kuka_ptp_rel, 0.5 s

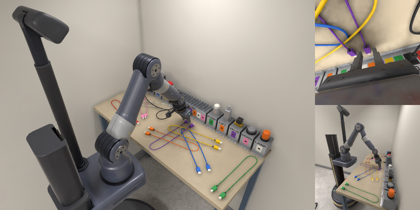R joints -7 45 93 -10 18 16, 591 49 28, 41 -1 -91, 1 100 0, 32. Torso joints 517. Base. Camera -222 -645 939, 52 61 -60, 75 -66 -3

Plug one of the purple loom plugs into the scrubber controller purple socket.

PTP_REL {A1 -0.05, A2 1.26, A3 -0.03, A4 -0.80, A5 -1.20, A6 0.88}
